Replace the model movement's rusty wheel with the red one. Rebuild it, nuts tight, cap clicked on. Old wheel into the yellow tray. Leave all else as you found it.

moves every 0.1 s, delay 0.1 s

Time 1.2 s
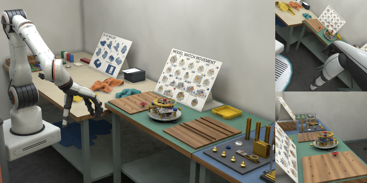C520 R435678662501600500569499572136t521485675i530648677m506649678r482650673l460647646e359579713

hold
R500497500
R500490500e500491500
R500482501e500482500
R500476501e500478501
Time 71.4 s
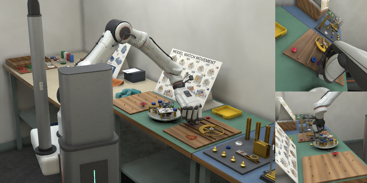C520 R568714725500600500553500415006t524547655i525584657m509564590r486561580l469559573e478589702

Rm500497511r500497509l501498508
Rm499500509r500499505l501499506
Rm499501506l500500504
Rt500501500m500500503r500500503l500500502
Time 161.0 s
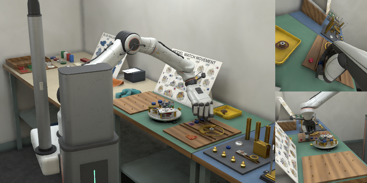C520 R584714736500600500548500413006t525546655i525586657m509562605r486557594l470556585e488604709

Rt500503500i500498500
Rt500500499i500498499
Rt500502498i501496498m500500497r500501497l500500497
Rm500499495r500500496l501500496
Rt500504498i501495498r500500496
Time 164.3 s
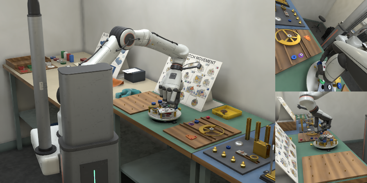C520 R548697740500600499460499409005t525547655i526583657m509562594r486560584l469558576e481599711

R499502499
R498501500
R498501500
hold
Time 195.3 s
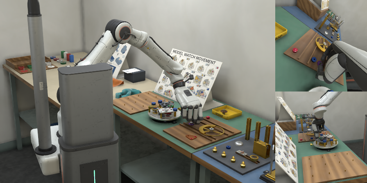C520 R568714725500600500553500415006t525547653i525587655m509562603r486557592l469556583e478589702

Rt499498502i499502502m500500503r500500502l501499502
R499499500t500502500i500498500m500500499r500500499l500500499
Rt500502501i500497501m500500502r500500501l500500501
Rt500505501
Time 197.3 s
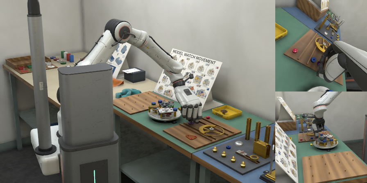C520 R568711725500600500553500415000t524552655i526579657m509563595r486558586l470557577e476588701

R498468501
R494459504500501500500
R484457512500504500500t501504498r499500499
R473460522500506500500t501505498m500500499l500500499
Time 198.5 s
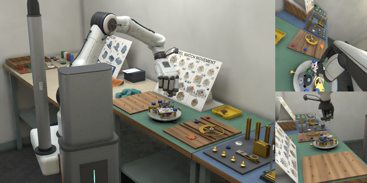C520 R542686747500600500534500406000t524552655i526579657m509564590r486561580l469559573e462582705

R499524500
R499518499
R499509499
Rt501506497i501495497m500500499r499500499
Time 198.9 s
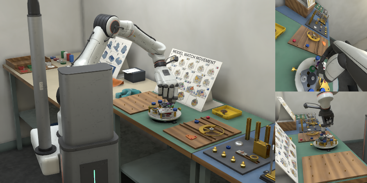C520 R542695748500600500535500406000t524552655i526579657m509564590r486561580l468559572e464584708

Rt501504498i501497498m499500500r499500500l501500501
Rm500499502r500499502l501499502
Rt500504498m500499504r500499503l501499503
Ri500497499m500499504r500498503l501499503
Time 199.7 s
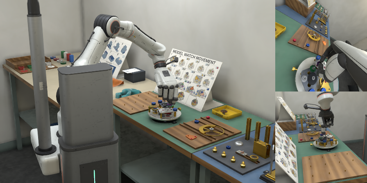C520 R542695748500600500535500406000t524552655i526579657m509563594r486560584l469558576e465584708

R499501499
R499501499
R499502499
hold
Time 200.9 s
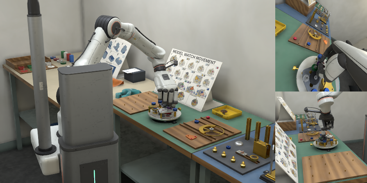C520 R542700748500600500534500406000t524552655i526579657m509563594r486560584l469558576e465586709

hold
Rt500501499i500498499
Rt499500500i500499500
Rt500499500i500501500
Rt500498500i500502500
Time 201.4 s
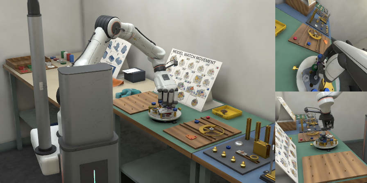C520 R542700748500600500534500406000t524552655i526579657m509563594r486560584l469558576e465586709

Rt501497500i500503500
Rt500493500i499508500m500500503r500499503l500499502
Rt500490500i498511499m500501505r500497505l500500504
Rt500492500m500502505r500497505l500500504
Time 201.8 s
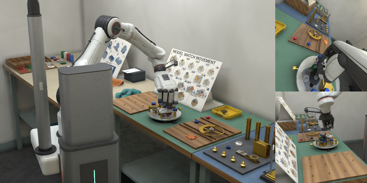C520 R542700748500600500534500406006t524547655i525585657m509563596r486559585l469557577e465586709

Rt500496500m500500503r500498505l500501504
Ri500502500m500500503r500500503l500500502
Rm500500503r500500503l501500502
Ri500502501m500500503r500500503
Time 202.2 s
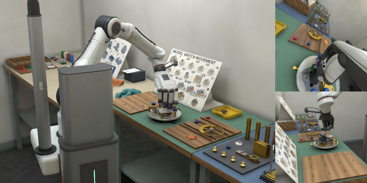C520 R542700748500600500534500406015t524541655i525591656m509563601r486556591l469558581e465586709

Rr500501502l501499502
Rm500499502r500501502
R500494499i499503501
R500486499m500499502l500499501
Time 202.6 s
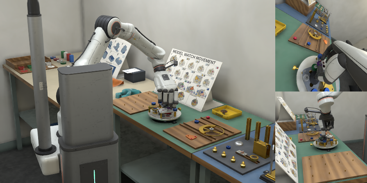C520 R542699748500600500534500406015t524541655i524592657m509563604r486557594l469557583e465585709

R499475499i499500500
R499465499i500499500l501499501
R501461494500499500500
R504466485500497500500
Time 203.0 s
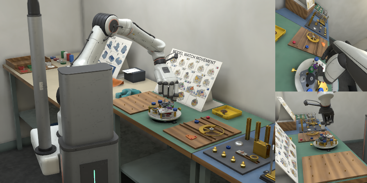C520 R542686747501600500535500406015t524541655i524593657m509562605r486557594l470556584e462581705

R509482471500495500500i500499499
R514503457499492500500
R516519449499490500500
R516523448500490500500
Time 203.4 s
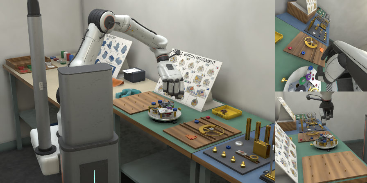C520 R548685730500600500546500411015t524541655i524592656m509562605r486557594l470555584e459576695

R516522449500490500500
R516522448499490499500
R516522448499490499500
R516523448500490499500
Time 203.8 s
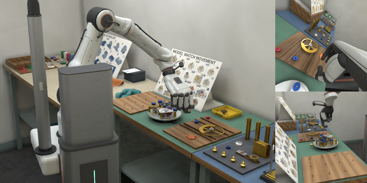C520 R556696708499600501559501419015t524541655i524592656m509562605r486557594l470555584e459573686

R515522451500491499500
R514522455499492498500
R510521468499494498500
R504520484
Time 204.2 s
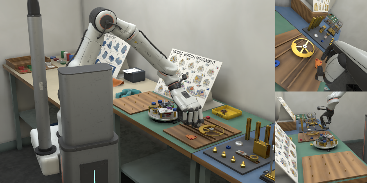C520 R562705689499600501569501427015t524541655i524592656m509562605r486557594l470555584e463573680

R500514495499499499500
R499506499
hold
hold
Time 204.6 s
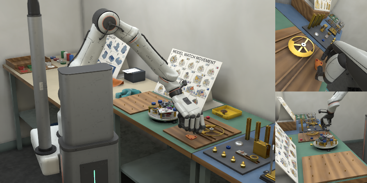C520 R562709687500600500569500428015t524541655i524592656m509562605r486557594l470555584e465574680

R499500501
R499501501t499494500i499506500
R499502500t498489503i498510503
R499503500
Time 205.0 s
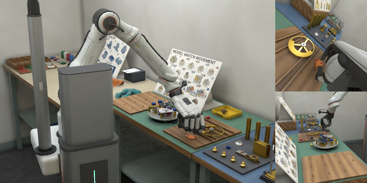C520 R562710687500600500569500428023t523536655i524598657m509562605r486557594l470555584e465574681

R499503500500501499500i499505502
R499503500
R499505500
R499508500
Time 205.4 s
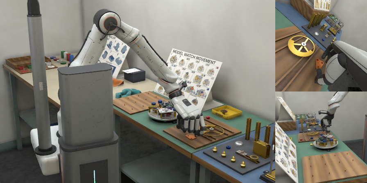C520 R562712687501600500569500427031t522530658i523602659m509562605r486557594l470555584e467575681

R499511501
R499509500
R499504500
Rt501501500
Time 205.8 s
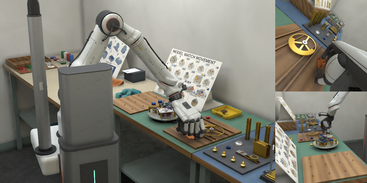C520 R563715688501600500569499427031t522530657i523602659m509562605r486557594l470555584e469576682

hold
hold
Rt502506497i501495498
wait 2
Rt499497501i500499499
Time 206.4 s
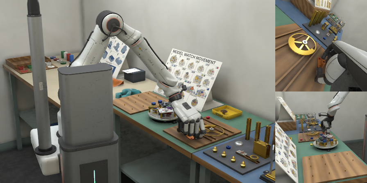C520 R563715687501600500569499427026t524534655i523599657m509562605r486557594l470555584e469576682

Rt499499501i500497499r500500499l500500499
Rt500501501i501495499m500500496r500500496l500501497
Rt500502500l501500496
R498498500t501505498i501494499m500500495r500500496l501501496
R499497500m500500495r500500496l500501497
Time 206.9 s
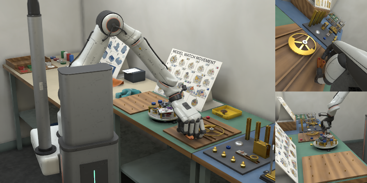C520 R562715687501600500569500427026t523533656i524597657m509562601r486557590l470556581e469576682

R499496500r500500496l500501497
R499491500t500506498i501494498m500500496r500501496l500501497
R499484500i501493498m500500496r500501496l500501497
R498474504
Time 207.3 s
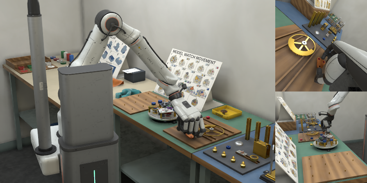C520 R562712687501600500569499427026t524533655i524597657m509562595r486558585l469558577e466575681

R495464512500498500500t500507497i501492497m500500496r500501496l500501497
R490464525500493500500
R484474541500488500500m500501497r499501497l500501497
R479483552500486501500
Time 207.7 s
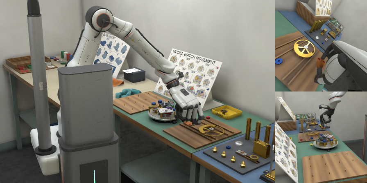C520 R559698698501600500576499434026t524532655i524597657m509563591r486558582l469559574e456571680

R478485557500485501500t500507498m500501498r499502498
R479485557500485500500
R479486556501485500500
R478486557501484501500
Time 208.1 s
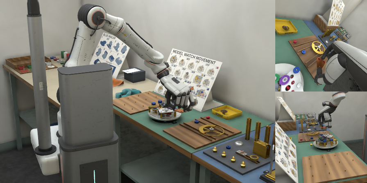C520 R550692723502600499588498453027t524532655i524597657m509564589r485560580l469559572e449569683

R478485557501484501500
R479486555501485501500
R481488551502486501500
R485496539502490501500
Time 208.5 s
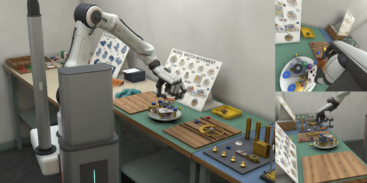C520 R541686746502600499596498473027t524532655i524597657m509564589r485560580l469559572e446569686

R492507521501494501500
R497512508
R499507502
hold
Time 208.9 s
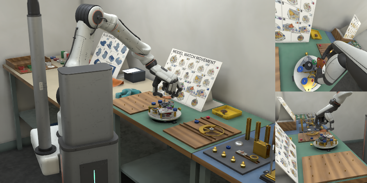C520 R539689752501600500598499478027t524532655i524597657m509564589r485560580l469559572e447570688

hold
R500499499503499499500
R500500499505498498500
R499500498505498498500
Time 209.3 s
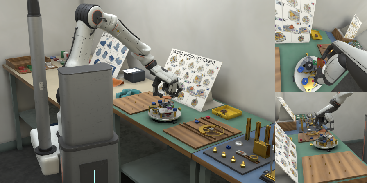C520 R539689752502600504598499480027t524532655i524597657m509564589r485560580l469559572e446569687

R499500499504499499500
hold
hold
hold
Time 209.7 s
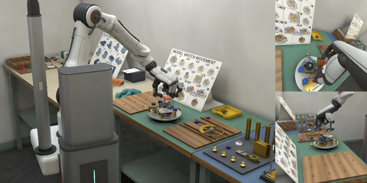C520 R539689752503600507598499481027t524532655i524597657m509564589r485560580l469559572e446569685

R500500499
R501500499499500499500
R501501499
hold
R499501499
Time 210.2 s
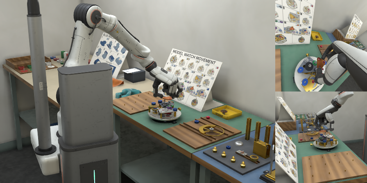C520 R540690752504600506598498481027t524532655i524597657m509564589r485560580l469559572e446569686

R499502499
R499502500
R499502500
R499502500
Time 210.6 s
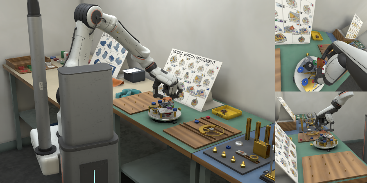C520 R540691752504600506598498481027t524532655i524597657m509564589r485560580l469559572e446569686

R499502499
hold
hold
hold
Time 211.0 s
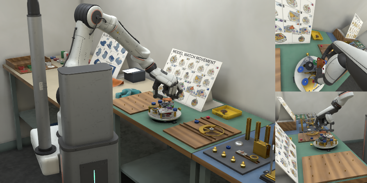C520 R540691752504600506598498481027t523532655i524597657m509564589r485560580l469559572e446569687

hold
R499503500
R499507500501500500500
R499510500
R499511500
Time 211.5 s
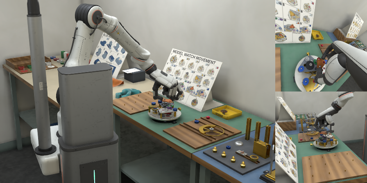C520 R540694752503600507598498481027t523532655i524597657m509564589r485560580l469559572e448570688

R499511500
R499510500
R499506500t500507499i502491496r500501499
R499502500
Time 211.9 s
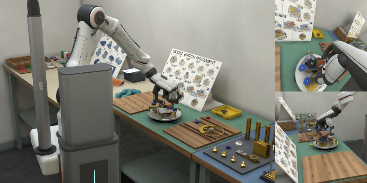C520 R540699752504600507598498481027t523532655i524597657m509564589r485560580l469559572e449571689

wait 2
Rt500505499i501494498
Rt500502499i500498499
Rt500499500i500501500
Rt500498500
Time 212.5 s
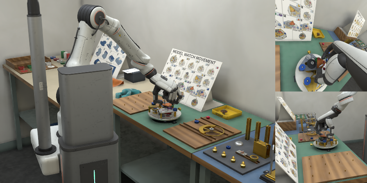C520 R540699752504600507598498480027t523532656i524597657m509564589r486561579l469559572e449571690

Rt500497500i500502500
Rt500497501i500503500
Rt499499501i499504501m500499507r500498506l501498505
Rt500501500m500497510r500498505l500498504
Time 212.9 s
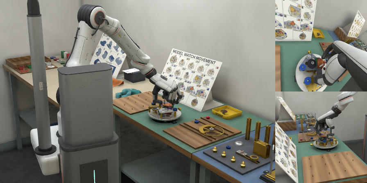C520 R540699752504600507598498481031t523530656i524600657m509564589r486561580l469559572e449571690

Ri499501500m500499512r500497510l501497508
Rm499500508l500499505
R500497499m499501506r500500505l501500504
R500489499r500500503l501500502
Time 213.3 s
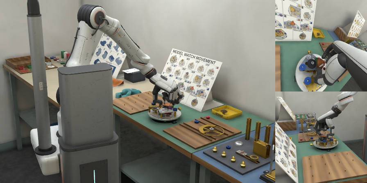C520 R540699752504600507598498481030t523531656i523601657m509562602r486557590l469556581e449571689

R499479500m500500502r500500503l501500502
R499467500l500500502
R503461498500502500500r500500502l500500502
R517471489499510501500
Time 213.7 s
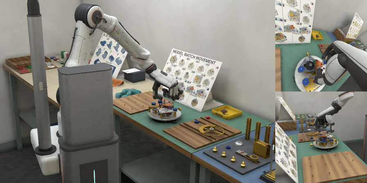C520 R540688752504600508598497480030t523531656i523601657m509562605r486557593l469556583e444568684

R532489481498520502500l501499501
R542509476497526502500
R547521472497529502500
R548529471497529502500
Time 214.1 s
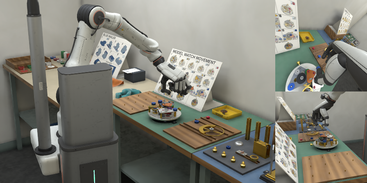C520 R554685743503600504587499451030t523531656i523601657m509562605r486557594l470555584e457574692

R547532471497529502500
R540536475498525501500
R531537480498519500500
R517532488499511499500
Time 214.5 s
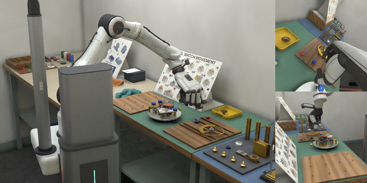C520 R573700732499600501562501421030t523531656i523601657m509562605r486557594l470555584e477588701

R506524496499504499500
R500512499
R499504500500500499500
hold
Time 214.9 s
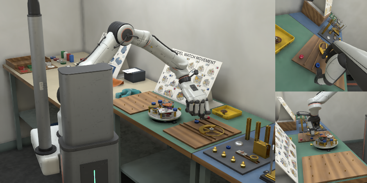C520 R576708730499600500556500417030t523531656i523601657m509562605r486557594l470555584e480592703

hold
R499501500t500503499i500497499
R499503500t501505499i501495499
R499503500
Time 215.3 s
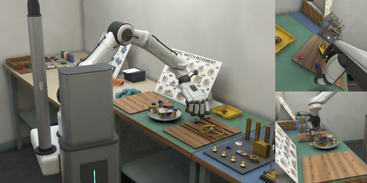C520 R576709730500600500556500417028t523532655i523600657m509562605r486557594l470555584e480592703

R499503499i500495500
R499504499t500505500i500495500
R499506500
R499509500
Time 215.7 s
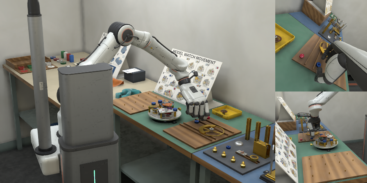C520 R576711730500600500556500417019t524538655i524594656m509562605r486557594l470555584e481593704

R499510500t500501499i500497499m500500499r500500499
R499507500t500499500i500499500m500500501r500499500
R499501500t500500499i500497499m500500501r500500499
Rt501506498i501493498m500500497r500501497l500501497
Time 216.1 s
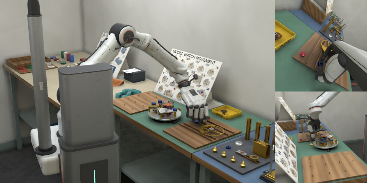C520 R576715730500600500556500417016t524539654i524592656m509561605r486557594l470555584e482594704

Rt501501500i500501500m500501500r500501500l500500501
Rt500502501i500499501r500500501l500500501
Rt500502501i500497501m500500503
Ri500496501
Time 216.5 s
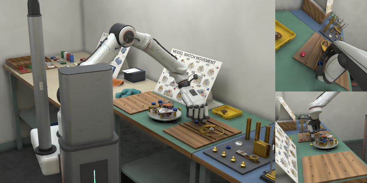C520 R576715730500600500556500417013t524542654i525591656m509562605r486557593l470555584e482594704

Rt500504500i500495500
Rt500504500i501495500
Ri501494499
Rt500503500i501495500
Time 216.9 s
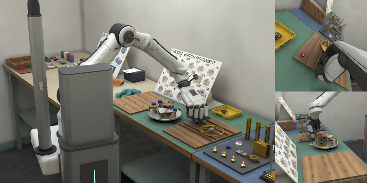C520 R576714730500600500556500417006t524546655i525585657m509561605r486557594l469555584e482594704

Rt500500499i500498499m500501500
Rt500502498i500497497m500500497r500500497l501500498
Ri500497497m500499495r500500496l501501496
Rt501504499i501496499m500500495r500500496
